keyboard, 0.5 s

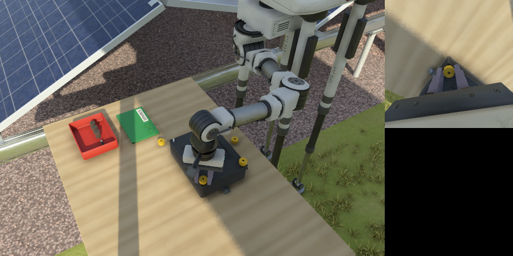R 30 830 620, 0 100 0, -99 0 17, 27. Base. Camera 914, 0 70 71, 100 0 0

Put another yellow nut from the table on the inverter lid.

> r4 z5
